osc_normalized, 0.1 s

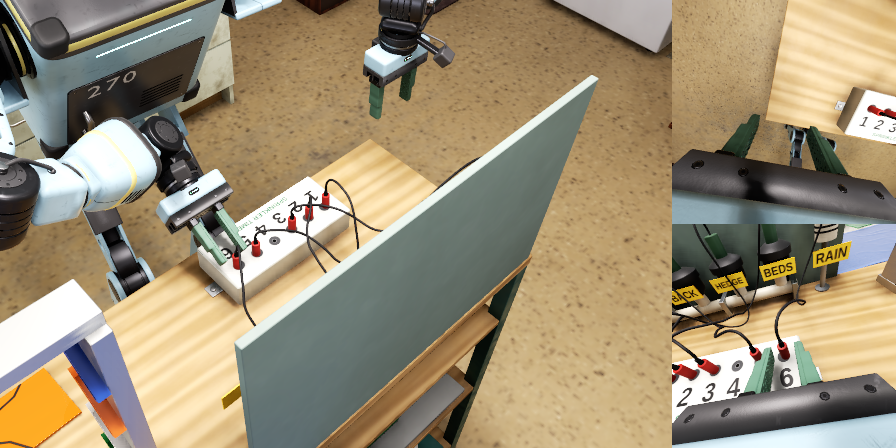R 472 -57 77, 87 7 -49, 8 -100 0, 29. L 420 323 157, 0 -1 -100, 8 -100 1, 66. Camera 1106 -398 981, -48 43 -76, 63 78 4

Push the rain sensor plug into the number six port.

[-0.046, -0.028, 0.053, -0.011, 0.098, 0.000, 0.41, 0.000, 0.000, 0.000, 0.000, 0.000, 0.000, -0.20]
